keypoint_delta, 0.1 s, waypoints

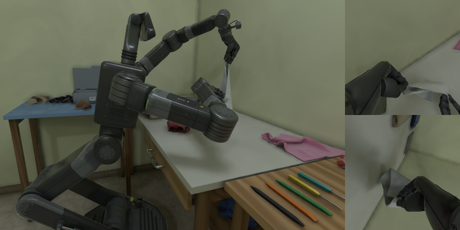R 272 200 1037, 88 40 24, -26 1 96, 0, tips 16 38 126, 22 53 126, 5 51 127, -12 47 122, -27 49 109. L 312 -13 1110, -12 99 9, -87 -7 -49, 0, tips 14 -45 123, 21 -49 125, 4 -48 125, -13 -47 122, -28 -49 110. Base. Camera 1139, 1 26 96, 100 -4 0

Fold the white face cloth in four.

R499500500501499500501499500t504539481i497480491m499487493r500500500l499501500 L499500500502500500502500500t506472485i497518491m501507496r500500500l500500500 B500500500
